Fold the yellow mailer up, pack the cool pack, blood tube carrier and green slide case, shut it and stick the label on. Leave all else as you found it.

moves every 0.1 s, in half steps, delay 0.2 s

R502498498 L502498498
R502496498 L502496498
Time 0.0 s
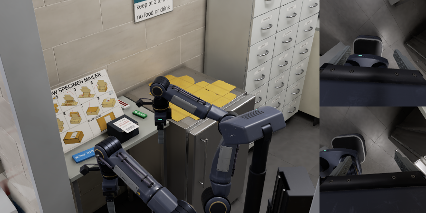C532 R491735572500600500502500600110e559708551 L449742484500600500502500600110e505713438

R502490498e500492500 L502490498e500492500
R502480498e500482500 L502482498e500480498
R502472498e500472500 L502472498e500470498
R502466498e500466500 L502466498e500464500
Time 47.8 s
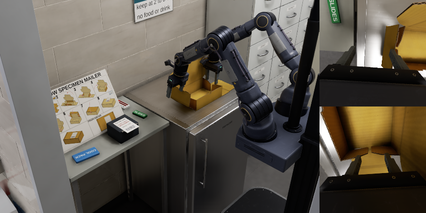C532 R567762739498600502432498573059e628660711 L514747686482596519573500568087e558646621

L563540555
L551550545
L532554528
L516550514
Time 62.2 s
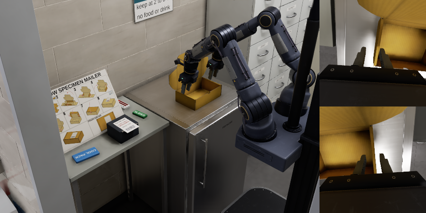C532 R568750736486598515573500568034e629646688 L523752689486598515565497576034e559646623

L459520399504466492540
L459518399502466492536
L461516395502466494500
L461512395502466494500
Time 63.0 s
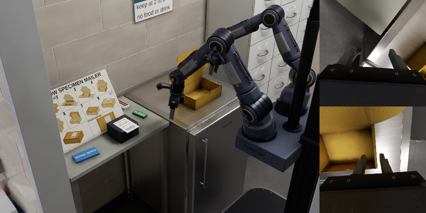C532 R568746735486598515573500568034e629646688 L505758644490599514518488598084e553644602

L463500395500466492500
L463500395500466492500
L465500394500466494500
L465496394498466494500
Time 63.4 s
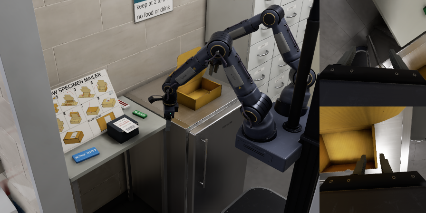C532 R567746735486598515573500568034e629646688 L496759621493599512491488599084e551645594

L465494392498464494500
L467494394498466496500
L469494394498466496500
R504498500 L469492392498464494500
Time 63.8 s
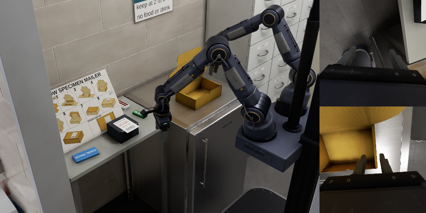C532 R567746735486598515573500568034e629646688 L488759598495599510465489593084e549647589

L469492392498464494500
L471492392496466496500
L471490392496466496500
L471488392496464496500
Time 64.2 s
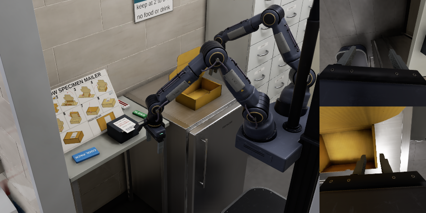C532 R568746735486598515573500568034e629646688 L481757575497600507442492581084e543651586

L473488392496464498500
L473488392496464498500
L473488392496464498500
L473488392496464498500
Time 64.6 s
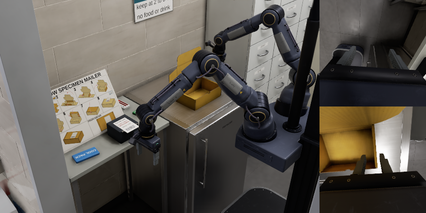C532 R568746735486598515573500568034e629646688 L475755551498600504422496563084e535659581

L475488392496466498500
L477488396496468498500
L485492436498480500500
L496494478
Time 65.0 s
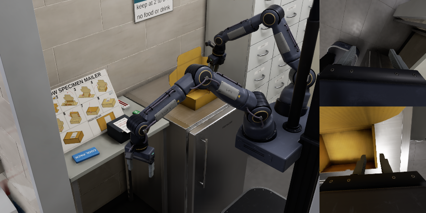C532 R568746735486598515573500568034e629646688 L469753528500600501409500540084e528672571

hold
L504496502498500500500
hold
L502500500
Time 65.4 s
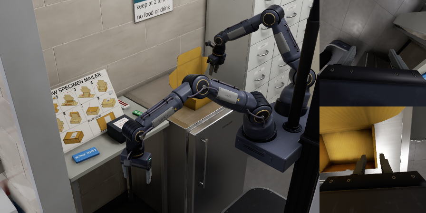C532 R568746735486598515573500568034e629646688 L467752523500600500406500535084e527674570

hold
hold
R504500500
R506500502
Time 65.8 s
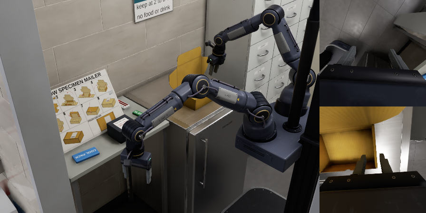C532 R568746735486598515573500568034e629646688 L467752523500600500406500535084e527674570

hold
hold
hold
B499502497
B496508488
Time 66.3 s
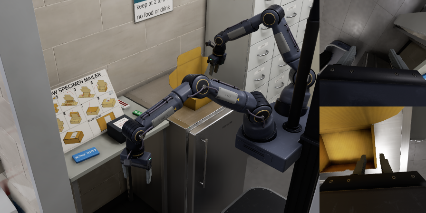C532 R568746735486598515573500568034e630646688 L467752523500600500406500535084e527674570

B492518475
B488528462
B485536451
B483542442
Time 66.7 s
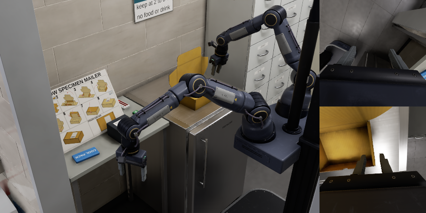C532 R574746733487598516578500563034e631646681 L458752528500600500409500541084e521674571

B481548433
B480552428
B479555424
B479556424
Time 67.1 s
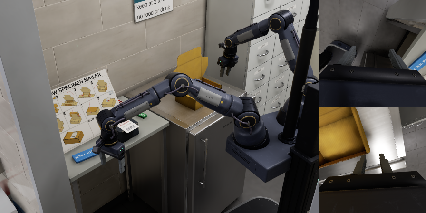C532 R587746725491598518588500547034e634646664 L435752546500600500418500558084e504674576

B479554425
B481549432
B482545437
B484539446
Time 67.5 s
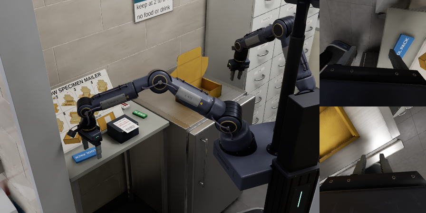C532 R600746713495598520596500526034e633646643 L412752572500600500433500574084e487674586

B488530458
B491521471
B495511483
hold
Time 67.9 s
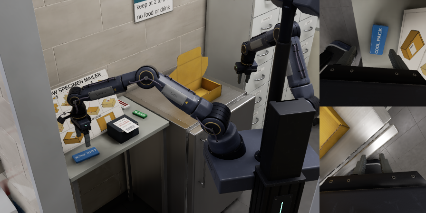C532 R607746705498598520599500513034e630646631 L401752590500600500444501583084e478674593

hold
hold
hold
L500544498
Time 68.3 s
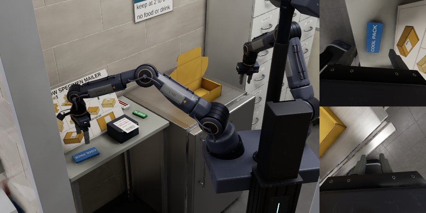C532 R608746704498598520599500512034e630646630 L402752591500600500445500583084e478674594

L502586502
L502604502
L502598500500500500476
L502572500
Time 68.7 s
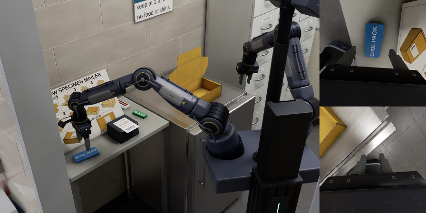C532 R608746704498598520599500512034e630646630 L401767592500600500445501583084e474681595

L502542500
L502516498
hold
hold
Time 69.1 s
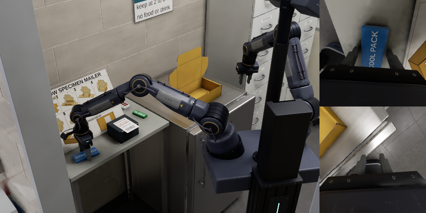C532 R608746704498598520599500512034e630646630 L401779592501600500445501583060e472686596

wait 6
L502496498
hold
hold
hold
L504498498502500502496
hold
L502498500500500500500
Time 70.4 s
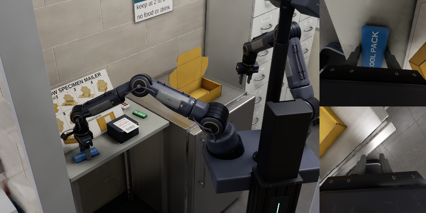C532 R608746704498598520599500512034e630646630 L401778592500600500445500583060e472686596

hold
L502498498500500500496
hold
L502472498
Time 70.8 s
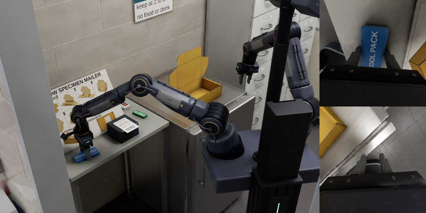C532 R608746704498598520599500512034e630646630 L401778592500600500445500583058e472686596

L502428498
L502392498
L504382500
L502410500
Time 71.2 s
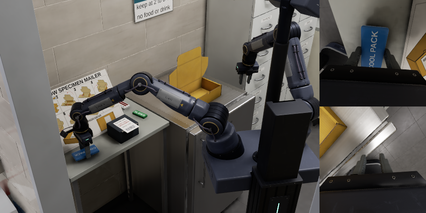C532 R607746704498598520599500512034e630646630 L401769592500600500444500583057e475679595

L502454498
hold
hold
hold
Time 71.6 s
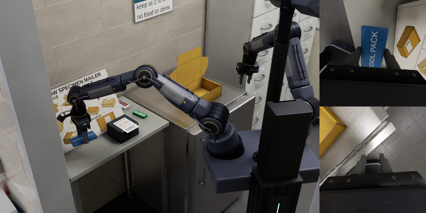C532 R608746704498598520599500512034e630646630 L401754592500600500445500583057e477675594

hold
L538496529500512500500
L575496559500522500500
L593494573500526500500
L593496569500524500500
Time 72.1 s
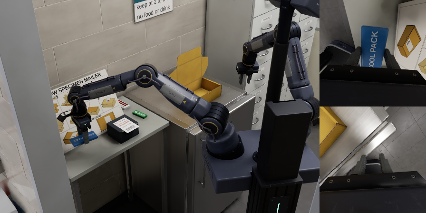C532 R607746704498598520599500512034e630646630 L406754596500600500449500586057e483668597

R502498498 L589498567500524500500
L593498571500526498500
L591496569500524498500
L591496569500524500500
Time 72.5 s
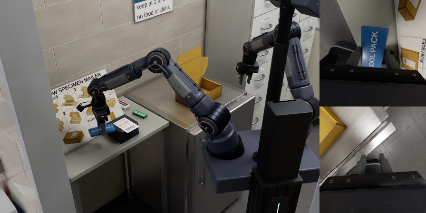C532 R608746704498598520599500512034e630646630 L425754612500600500466500594057e495656600

L589496569500524500500
L589498569500524500500
L591498569500526500500
L591496569500524500500
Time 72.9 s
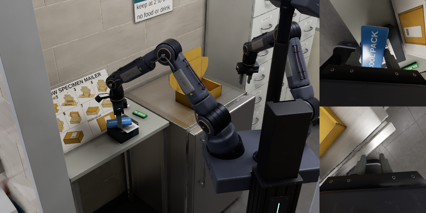C532 R608746704498598520599500512034e630646630 L444754627500600500484500599057e504649601

L589496567502524498500
L591498567502524498500
L591498569500524500500
L591498571500524500500
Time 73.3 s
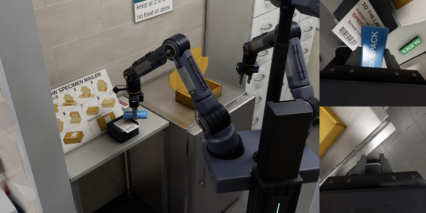C532 R608746704498598520599500512034e630646630 L464754643500600500503500600057e511646603

L591498569500524500500
L589496567500524500500
L589496567500524498500
L589498569500524498500
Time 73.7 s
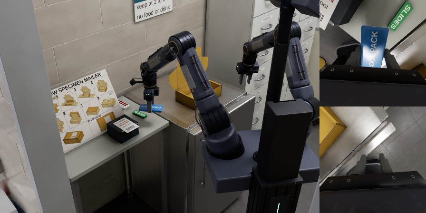C532 R608746704498598520599500512034e630646630 L483754658500600500521500598057e517646608

L587498569502524500500
L589496571502526500500e539512543
L587496571500526500500
L585498573500524500500
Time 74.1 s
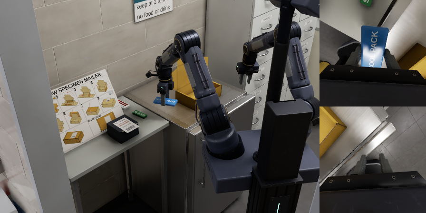C532 R608746704498598520599500512034e630646630 L502754674500600500539500592057e524647616

L585498573502524500500
L585498573502524500500
L585498575502526500500
L583498577500526500500
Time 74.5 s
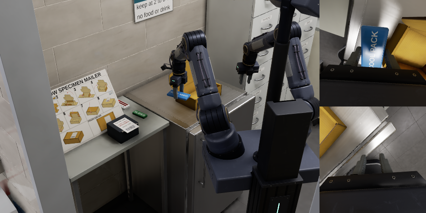C532 R608746704498598520599500512034e630646630 L520754690500600500555500583057e532652627

L581498575500524500500
L575498569502522500500
L549498543502514500500
hold
